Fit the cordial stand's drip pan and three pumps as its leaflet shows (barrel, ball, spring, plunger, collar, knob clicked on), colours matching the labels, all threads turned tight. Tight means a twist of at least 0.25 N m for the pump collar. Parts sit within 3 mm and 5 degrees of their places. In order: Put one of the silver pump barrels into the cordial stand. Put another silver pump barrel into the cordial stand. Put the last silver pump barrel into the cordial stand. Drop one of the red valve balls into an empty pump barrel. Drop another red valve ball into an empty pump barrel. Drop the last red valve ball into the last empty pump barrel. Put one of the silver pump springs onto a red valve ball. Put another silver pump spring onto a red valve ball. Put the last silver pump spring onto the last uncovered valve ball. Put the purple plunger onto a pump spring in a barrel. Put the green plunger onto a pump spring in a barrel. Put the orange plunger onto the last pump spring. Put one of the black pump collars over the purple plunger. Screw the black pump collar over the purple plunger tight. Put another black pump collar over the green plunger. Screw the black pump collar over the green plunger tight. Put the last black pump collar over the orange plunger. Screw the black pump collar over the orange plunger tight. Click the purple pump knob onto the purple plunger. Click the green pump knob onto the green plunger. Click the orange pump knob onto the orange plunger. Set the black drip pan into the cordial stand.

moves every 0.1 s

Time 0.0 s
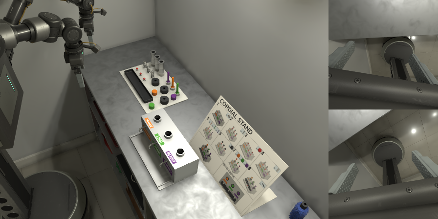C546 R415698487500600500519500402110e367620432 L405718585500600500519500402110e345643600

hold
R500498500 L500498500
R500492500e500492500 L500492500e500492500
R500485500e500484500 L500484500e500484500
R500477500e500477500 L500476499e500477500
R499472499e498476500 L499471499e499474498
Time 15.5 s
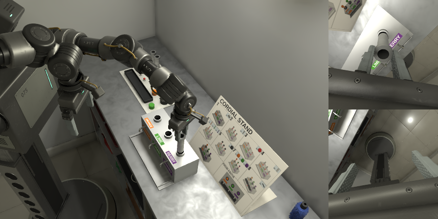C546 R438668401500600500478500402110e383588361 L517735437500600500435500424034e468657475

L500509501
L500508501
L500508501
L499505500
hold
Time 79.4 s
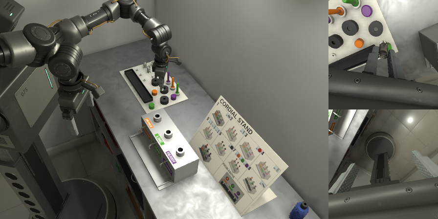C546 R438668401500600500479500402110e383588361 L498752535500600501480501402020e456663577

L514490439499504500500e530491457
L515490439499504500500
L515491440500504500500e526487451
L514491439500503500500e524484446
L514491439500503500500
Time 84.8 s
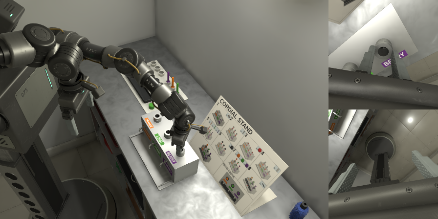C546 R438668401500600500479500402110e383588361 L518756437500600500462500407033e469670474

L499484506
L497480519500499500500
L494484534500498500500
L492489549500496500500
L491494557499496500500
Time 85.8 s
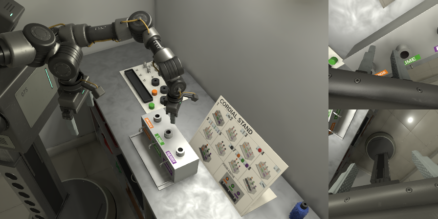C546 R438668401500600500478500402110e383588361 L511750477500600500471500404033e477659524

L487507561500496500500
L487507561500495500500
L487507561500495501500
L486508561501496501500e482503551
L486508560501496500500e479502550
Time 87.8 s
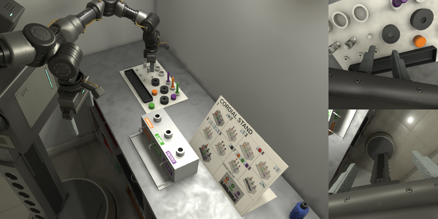C546 R438668402500600500479500402110e383588361 L483768591500600499498499400033e428673600

L482511554501496500500
L485509544501497500500
L489506532501498500500
L495503517
L498501507
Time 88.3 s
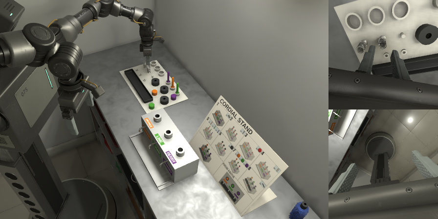C546 R438668402500600500479500402110e383588361 L477772610500600500502500400033e422675603

hold
L500499500500499500500
hold
hold
L500508499
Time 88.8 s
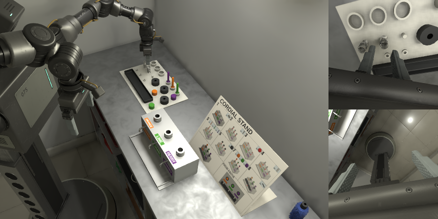C546 R438668402500600500479500402110e383588361 L477772610500600500503500400033e422675603

L501517499
L500523499
L501522500
L500516499
L500510500
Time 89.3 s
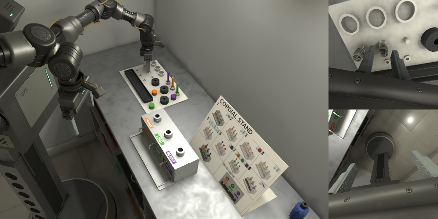C546 R438668402500600500479500402110e383588361 L477780610500600500503500400033e426677601

L499504500
hold
hold
L500500500500500500468
hold
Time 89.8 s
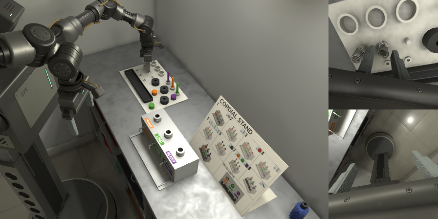C546 R438668402500600500479500402110e383588361 L477781610500600500503500400033e426678601

hold
hold
hold
hold
L500488500
L501477499
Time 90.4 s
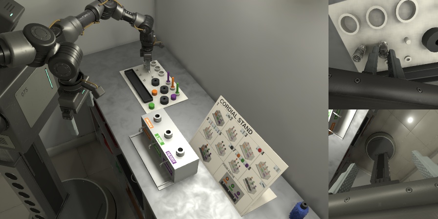C546 R438668402500600500479500402110e383588361 L477779610500600500503500400019e426678601

L502468495500501500500
L504468487500502500500
L510469473500504500500
L516472458500506500500
L521476448500507501500
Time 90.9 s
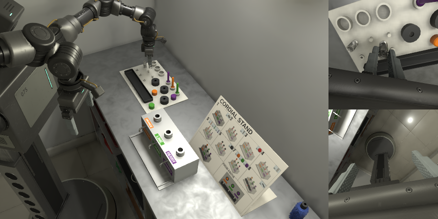C546 R438668402500600500479500402110e383588361 L481765599501600500497500400019e424674602

L522480443500508501500
L521483441500508501500
L520485441500508500500
L520486440499508500500
L519488440499508500500
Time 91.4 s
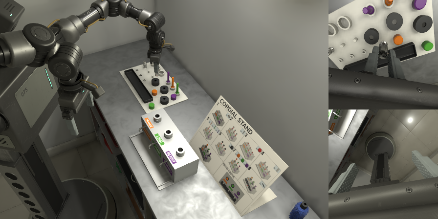C546 R438668402500600500478500402110e383588361 L491757571500600500484500401019e437670595

L518488439499508500500e535485472
L517489439500508500500e536481468
L516488439500509500500e535482466
L515490439500509500500e534489464
L514490438499508500500e532491463
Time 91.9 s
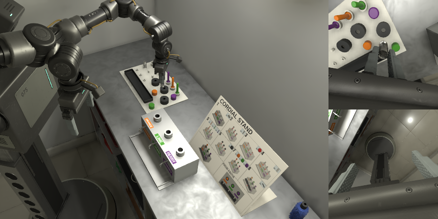C546 R438668401500600500478500402110e383588361 L499752542500600501471501404019e453663580

L513491438499508500500e531487459
L513491438500508500500e530485455
L512491438500508500500e528485452
L511491437500508500500
L510492437499508500500
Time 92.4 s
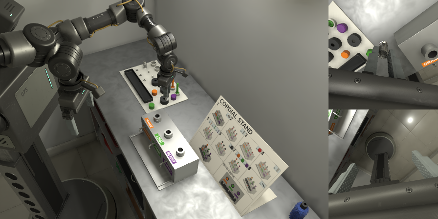C546 R438668401500600500479500402110e383588361 L504748512500600500459500409019e467657558

L509492437500509500500
L509492437500509500500
L507493437500509500500e515494445
L506493437499508500500e512496445
L505493437499508499500e509496443
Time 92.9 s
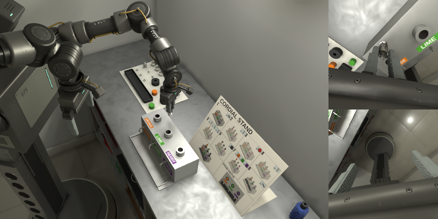C546 R438668401500600500479500402110e383588361 L508745482499600500446500416019e475655533

L504494439500508499500e506498443
L503495451500507499500e503499453
L502496464e501500465
L502498481499502500500e500500482
hold
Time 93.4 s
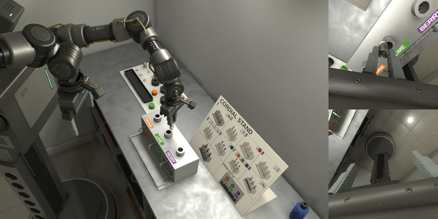C546 R438668401500600500478500402110e383588361 L509743464500600500440500420019e477655513

hold
hold
hold
hold
hold
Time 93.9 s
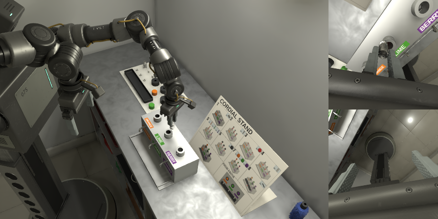C546 R438668401500600500479500402110e383588361 L509743464500600500439500420019e477655513

hold
hold
hold
L496502498
L492504495
L489505493
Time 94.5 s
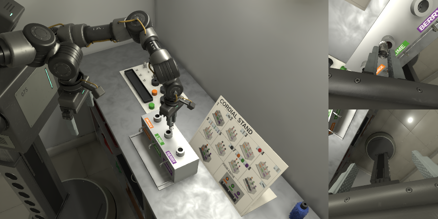C546 R438668402500600500479500402110e383588361 L508744463500600500439500420019e477655513

L490504494
L494505496
L497506499
L499506500
L500506500
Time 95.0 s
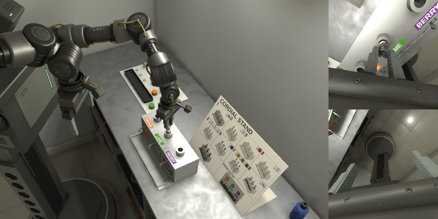C546 R438668401500600500479500402110e383588361 L505746462500600500439500420019e477657512

L500506500
L500505500
L500503500
hold
hold
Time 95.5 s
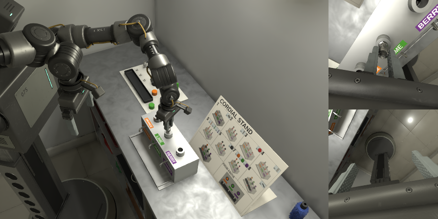C546 R438668401500600500479500402110e383588361 L505748462500600500439500420019e477658512

hold
L500508500
L500517500
L499521500
L500517500500500500513
L500509500
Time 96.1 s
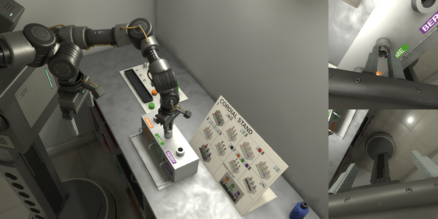C546 R438668401500600500479500402110e383588361 L505755462500600500439500420020e478663511

hold
hold
hold
hold
hold
L500492502
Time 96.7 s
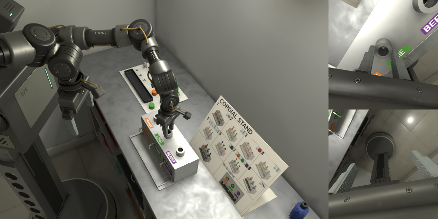C546 R438668401500600500479500402110e383588361 L505756462500600500439500420032e478663511

L500483506500499500500
L500480519500497500500e498484518
L500484533500495500500e497485532
L500490549500493500500
L499495559500492500500
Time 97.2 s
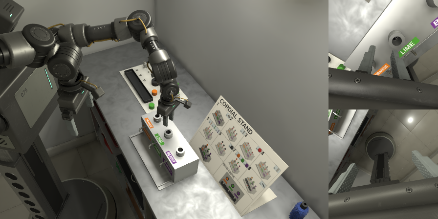C546 R438668401500600500479500402110e383588361 L505749472500600500444500417032e477658522

L499500563500492500500
L497503563500491500500
L496504562500491500500e486501552
L494505562500491500500e483501551
L494506561500491500500e481502548
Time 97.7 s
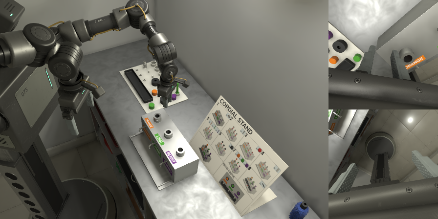C546 R438668402500600500479500402110e383588361 L504750502500600500456500410032e471658549

L493507562500491500500
L492508561500491501500
L491509562501491501500
L490510561501491500500
L488509560501491500500e472506539
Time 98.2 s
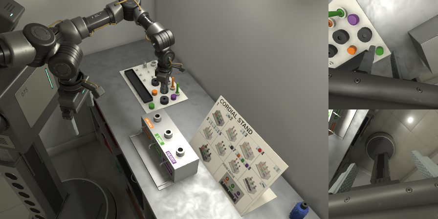C546 R438668402500600500479500402110e383588361 L501754531500600500470500404032e460662571

L487509560500491500500e469506539
L486509560500491500500e469507535
L486510560500491500500e469510532
L485511559501491500500e468511531
L484511559500491500500e468511528
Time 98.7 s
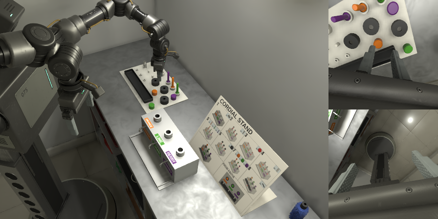C546 R438668402500600500479500402110e383588361 L494758560500600500485500401032e446666587

L482511559500491500500e467508526
L481511558500491500500
L480511557501491500500
L479511557501491500500
L478512557501491500500
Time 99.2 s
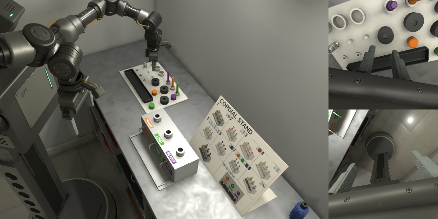C546 R438668402500600500479500402110e383588361 L485764587500600500499500400032e431671598

L477512557500491500500
L476512556500491500500
L476512555501491500500
L476511551501492500500
L480509542501493500500
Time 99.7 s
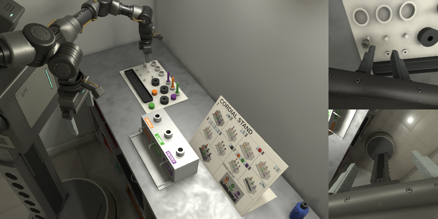C546 R438668402500600500479500402110e383588361 L474770614500600500514500401032e420675604

L485507530
L493504516501498500500
L497501506
hold
hold
